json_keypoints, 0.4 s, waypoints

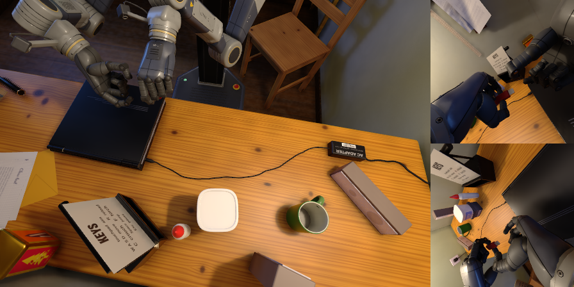R 560 -114 213, 7 99 -10, 44 -12 -89, 30, tips 15 16 111, 16 77 112, 6 44 68, -10 40 61, -22 41 54. L 569 -52 193, 33 5 -94, -94 9 -32, 3, tips 18 -33 106, 18 -59 108, 7 -44 66, -10 -40 59, -21 -39 54. Base. Camera 854 127 631, -39 -2 -92, -14 99 3
{"right": {"points": [552.5, -233.2, 224.9, 549.4, -111.1, 235.5, 571.4, -116.9, 191.2], "thumb": [15.5, 16.0, 111.2], "index": [16.1, 77.5, 111.9], "middle": [6.5, 44.3, 68.0], "ring": [-10.2, 40.4, 60.5], "little": [-22.2, 40.6, 54.3]}, "left": {"points": [530.1, -58.0, 306.6, 558.2, -51.1, 189.5, 580.3, -53.2, 197.1], "thumb": [17.8, -33.2, 105.7], "index": [18.5, -59.3, 108.3], "middle": [6.7, -44.0, 66.0], "ring": [-9.6, -39.8, 59.0], "little": [-20.7, -39.2, 53.7]}, "base": [0.0, 0.0, 0.000]}

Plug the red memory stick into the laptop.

{"right": {"points": [558.6, -276.1, 224.4, 531.9, -153.1, 218.8, 577.9, -169.8, 159.7], "thumb": [14.9, -2.0, 124.4], "index": [14.8, 95.4, 125.5], "middle": [6.5, 43.7, 73.6], "ring": [-10.2, 40.2, 65.5], "little": [-21.3, 39.1, 58.4]}, "left": {"points": [531.7, -57.2, 276.2, 555.6, -46.4, 158.6, 574.7, -48.8, 164.0], "thumb": [20.0, -52.2, 95.3], "index": [22.6, -38.3, 94.3], "middle": [6.6, -44.0, 63.5], "ring": [-10.1, -41.1, 57.0], "little": [-20.8, -40.5, 51.7]}}
